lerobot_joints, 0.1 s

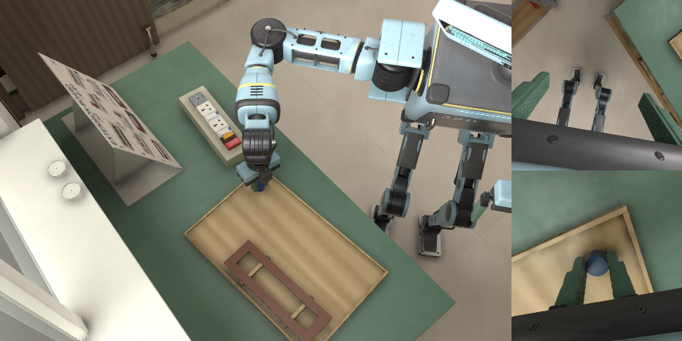R joints 114 100 -90 112 -92 83 -35, 350 -552 26, -1 -1 -100, -73 68 0, 26. L joints 148 15 -88 91 -65 97 -102, 462 17 259, 0 0 -100, 0 -100 0, 110. Torso joints 338. Base. Camera 1002 -358 1204, -50 -16 -85, -23 97 -4
{"right_j1.pos": 114.1, "right_j2.pos": 100.0, "right_j3.pos": -89.9, "right_j4.pos": 112.1, "right_j5.pos": -92.0, "right_j6.pos": 83.0, "right_j7.pos": -34.8, "right_grip.pos": 24, "left_j1.pos": 147.6, "left_j2.pos": 14.7, "left_j3.pos": -88.4, "left_j4.pos": 90.7, "left_j5.pos": -64.8, "left_j6.pos": 97.4, "left_j7.pos": -101.9, "left_grip.pos": 100, "t1.pos": 338.4, "forward.pos": 0.0, "left.pos": 0.0, "turn_left.pos": 0.0}

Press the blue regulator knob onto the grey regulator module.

{"right_j1.pos": 114.1, "right_j2.pos": 100.0, "right_j3.pos": -89.9, "right_j4.pos": 112.1, "right_j5.pos": -92.0, "right_j6.pos": 83.0, "right_j7.pos": -34.8, "right_grip.pos": 1, "left_j1.pos": 147.7, "left_j2.pos": 14.7, "left_j3.pos": -88.4, "left_j4.pos": 90.7, "left_j5.pos": -64.8, "left_j6.pos": 97.4, "left_j7.pos": -101.9, "left_grip.pos": 100, "t1.pos": 338.4, "forward.pos": -0.1, "left.pos": 0.1, "turn_left.pos": 0.0}
